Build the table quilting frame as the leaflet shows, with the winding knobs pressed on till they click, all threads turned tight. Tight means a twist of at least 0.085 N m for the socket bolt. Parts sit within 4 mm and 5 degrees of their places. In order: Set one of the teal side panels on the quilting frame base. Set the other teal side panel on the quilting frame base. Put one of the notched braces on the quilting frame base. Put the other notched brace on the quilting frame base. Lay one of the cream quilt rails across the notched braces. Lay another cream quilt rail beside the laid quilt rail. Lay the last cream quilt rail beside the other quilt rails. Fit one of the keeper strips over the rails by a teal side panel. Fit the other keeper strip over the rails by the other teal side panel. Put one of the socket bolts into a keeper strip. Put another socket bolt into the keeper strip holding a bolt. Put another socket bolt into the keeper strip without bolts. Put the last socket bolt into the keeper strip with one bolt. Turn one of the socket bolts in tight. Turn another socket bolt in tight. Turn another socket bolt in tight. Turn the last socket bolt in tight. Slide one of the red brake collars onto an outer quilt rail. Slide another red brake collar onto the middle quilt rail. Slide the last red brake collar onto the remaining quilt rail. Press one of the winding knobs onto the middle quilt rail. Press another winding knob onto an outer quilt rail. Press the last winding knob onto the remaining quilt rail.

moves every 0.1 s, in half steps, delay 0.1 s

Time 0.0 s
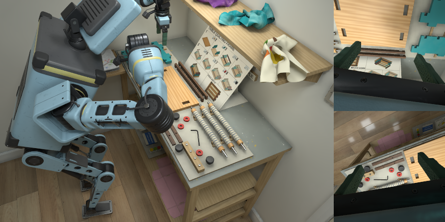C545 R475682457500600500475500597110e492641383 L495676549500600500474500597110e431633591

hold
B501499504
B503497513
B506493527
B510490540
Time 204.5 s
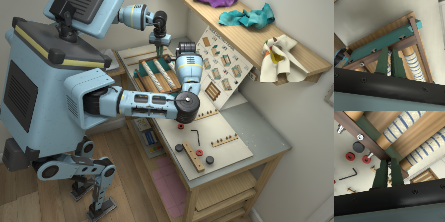C545 R523713498500600499532501595009e519674424 L492713567500600501589501454008e415657568

R500500502500608500500 L504500501500608500500
R500500502500608500500 L504500501500608500500
R500500502500608500500 L504500499500608498500
R500500502502608500500 L504500499500610498500
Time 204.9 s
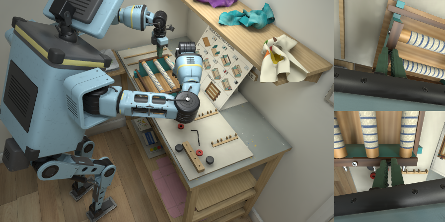C545 R523713498500600499591501541009e519674424 L492713567499600500527500404008e415658568

R501500502502608499500 L504500499500610498500
R501500502500608500500e500496498 L504500499500608498500
R501500502500608500500 L504500499500608498500
R500500500500490500500 L500500500500490500500
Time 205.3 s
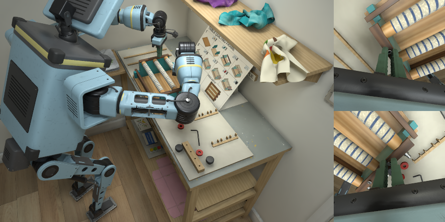C545 R523713499499600499593500462009e520674424 L492714567500600501448501414008e415659569

hold
hold
hold
hold
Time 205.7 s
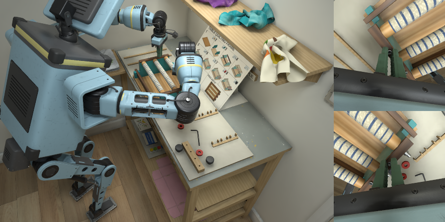C545 R523713498500600499597500476009e520674424 L492713567500600500461500408008e415659569

L502500500500542500500
L502500500500584500500
L500500500502596500500
R500500500 L500500500502592500500
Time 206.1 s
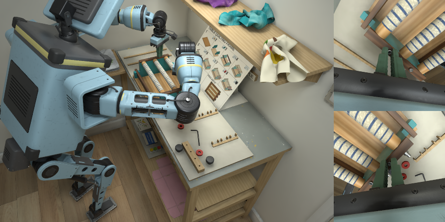C545 R523713498500600499597500476009e519674424 L492713567500600500428500430008e415659569

L500500500500496500500
hold
hold
hold
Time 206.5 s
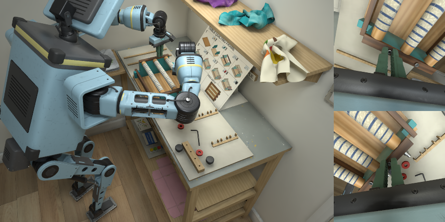C545 R523713498500600499597500476009e519674424 L492713567500600501423501436008e415659569

hold
R500500500500534500500 L500500500500530500500
R500500500500568500500 L500500500500560500500
R500500500500582500500 L500500500500570500500
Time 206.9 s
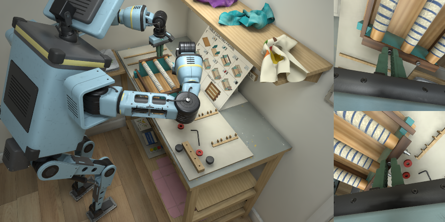C545 R523713498499600499588500453009e519674424 L492713567500600501411501454008e415660569

R500500500500578500500 L500500500500568500500
R500500500500558500500 L500500500500552500500
R500500500500538500500 L498500500500534500500
R500500500500530500500 L498500500502526500500
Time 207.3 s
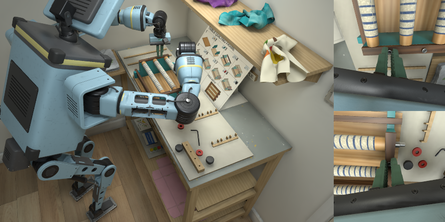C545 R523713498499600499558500419009e519675424 L492713568501600500400501491008e415660569

R500500500500528500500 L498500500501524502500
R500500500500526498500 L500500500500524502500
R500500500500530498500 L500500498500526500500
R498500500500550500500 L499500498500544500500
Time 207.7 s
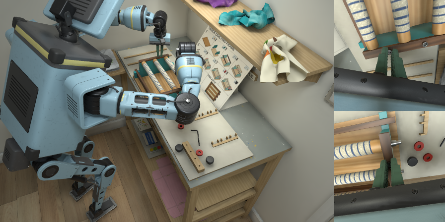C545 R523713498500600499540499408009e519675424 L492713568500600501400500510008e415660569

R498500500500568500500e500496500 L498500500500558500500
R500500500500558500500 L498500500500550500500
R500500500500538500500 L500500500500532500500
R500500500500530500500 L500500500500524502500
